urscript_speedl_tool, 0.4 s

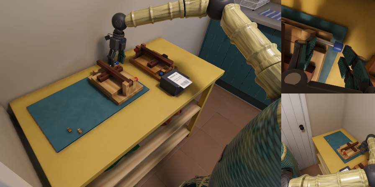R -121 603 862, -13 98 -15, 69 20 70, 62. Base. Camera 670, 3 71 70, 100 -4 0

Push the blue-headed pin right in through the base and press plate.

speedl(in_tool([0.061, -0.033, 0.013, -0.12, 0.02, -0.01]), a=5)
rq_move(19)
set_base([0.000, 0.000, 0.000])
